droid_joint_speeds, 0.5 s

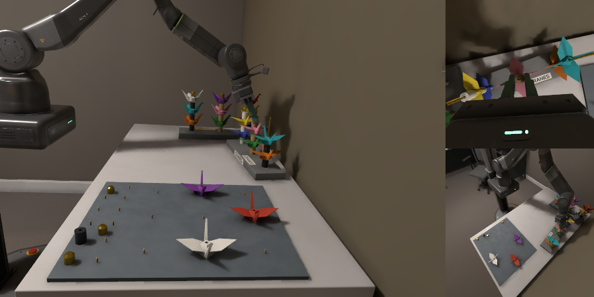R joints -9 62 59 -11 35 -158, 805 32 154, 42 -4 -91, -10 -100 0, 20. Torso joints 529. Base. Camera 598 -1026 381, 9 95 -31, 99 -7 7

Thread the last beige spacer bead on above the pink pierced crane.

[0.00, 0.01, 0.00, 0.00, 0.00, 0.00, 0.73, 0.000, 0.000, 0.000, 0.000]
